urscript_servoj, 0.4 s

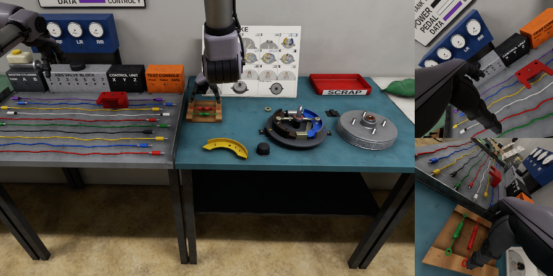R joints 0 5 86 42 -81 -85, 375 -200 60, 1 1 -100, 17 98 1, 67, tips 15 -9 124, 25 101 126, 5 43 74, -11 40 66, -27 38 60. L joints -28 20 129 9 -63 14, 335 328 220, 0 0 -100, -100 0 0, 96, tips 15 12 123, 26 -105 124, 5 -106 125, -16 -106 122, -40 -102 103. Torso joints 706. Base. Camera -588 -223 635, 78 1 -63, 1 -100 -1
servoj([-0.0054, 0.0868, 1.5003, 0.7410, -1.4052, -1.4862]) # right
rq_move(78) # right
set_thumb([0.015, -0.009, 0.124]) # right
set_index([0.025, 0.101, 0.126]) # right
set_middle([0.005, 0.043, 0.074]) # right
set_ring([-0.011, 0.040, 0.066]) # right
set_little([-0.027, 0.038, 0.060]) # right
servoj([-0.4912, 0.3450, 2.2463, 0.1610, -1.0916, 0.2406]) # left
rq_move(0) # left
set_thumb([0.015, 0.012, 0.123]) # left
set_index([0.026, -0.105, 0.124]) # left
set_middle([0.005, -0.106, 0.125]) # left
set_ring([-0.016, -0.106, 0.122]) # left
set_little([-0.040, -0.102, 0.103]) # left
set_torso([0.706])
set_base([0.000, 0.000, 0.0000])

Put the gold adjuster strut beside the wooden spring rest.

servoj([-0.0821, 0.2592, 1.6321, 0.9061, -1.4347, -1.4357]) # right
rq_move(104) # right
set_thumb([0.015, -0.003, 0.125]) # right
set_index([0.025, 0.098, 0.126]) # right
set_ring([-0.012, 0.040, 0.066]) # right
set_little([-0.027, 0.038, 0.059]) # right
servoj([-0.4915, 0.3473, 2.2464, 0.1616, -1.0912, 0.2421]) # left
set_base([0.000, 0.000, 0.0003])
